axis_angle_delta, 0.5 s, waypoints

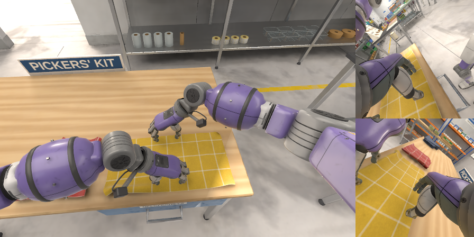R 459 6 843, -1 0 -100, -2 100 0, 60, tips 15 10 125, 21 84 126, 4 84 125, -12 84 122. L 297 6 845, -1 0 -100, -2 100 0, 59, tips 15 -10 124, 21 -84 125, 4 -84 125, -12 -85 122. Base. Head -5 52. Camera 124 -7 1382, 61 -5 -79, -9 -100 0

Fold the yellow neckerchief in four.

right position: -0.1 0.1 -2.8; rotation: 0.16 -0.97 -0.15 0.1; gripper: 6.0; thumb: 0.0 0.0 0.0; index: 0.0 0.0 0.0; middle: 0.0 0.0 0.0; ring: 0.0 -0.1 0.0
left position: 0.1 -0.3 -2.7; rotation: -0.33 -0.94 -0.05 0.1; gripper: 5.9; thumb: 0.0 0.0 0.0; index: 0.0 0.0 0.0; middle: 0.0 0.0 0.0; ring: 0.0 0.0 0.0
base: 0.0 0.0 0.0
head: -0.2 -0.1
